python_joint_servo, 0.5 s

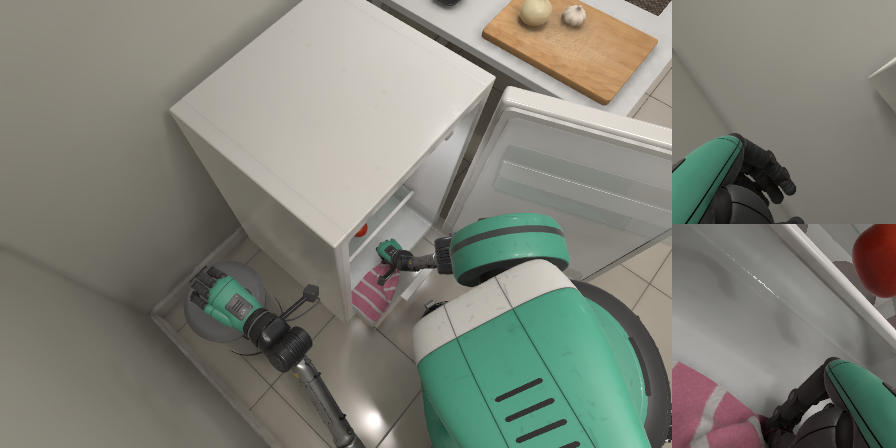R joints 26 15 -1 20 -84 -18 137, 288 -468 101, -10 -5 -99, 57 -82 -2, 0, tips 15 40 123, 22 50 126, 8 51 125, -13 47 122, -28 49 109. L joints 78 -3 -48 89 8 -43 27, 691 -209 804, 55 -46 -70, -54 44 -72, 20, tips 15 -29 125, 21 -64 125, 4 -64 125, -12 -65 122, -28 -68 109. Torso joints 21. Camera 425 42 1637, 2 -40 -92, -100 5 -5
right.servo_j([0.461, 0.267, -0.009, 0.350, -1.462, -0.314, 2.397])
right.gripper.move(0.000)
right.move_thumb(0.015, 0.040, 0.123)
right.move_index(0.022, 0.050, 0.126)
right.move_middle(0.008, 0.051, 0.125)
right.move_ring(-0.013, 0.047, 0.122)
right.move_little(-0.028, 0.049, 0.109)
left.servo_j([1.359, -0.049, -0.846, 1.552, 0.136, -0.751, 0.475])
left.gripper.move(0.020)
left.move_thumb(0.015, -0.029, 0.125)
left.move_index(0.021, -0.064, 0.125)
left.move_middle(0.004, -0.064, 0.125)
left.move_ring(-0.012, -0.065, 0.122)
left.move_little(-0.028, -0.068, 0.109)
torso.move(0.021)

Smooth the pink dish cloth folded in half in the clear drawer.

right.servo_j([0.442, 0.262, 0.017, 0.387, -1.425, -0.314, 2.337])
right.move_thumb(0.021, 0.080, 0.098)
right.move_index(0.018, 0.023, 0.111)
right.move_middle(0.005, 0.038, 0.118)
left.move_thumb(0.015, -0.029, 0.124)
left.move_middle(0.004, -0.064, 0.126)
left.move_ring(-0.013, -0.065, 0.122)
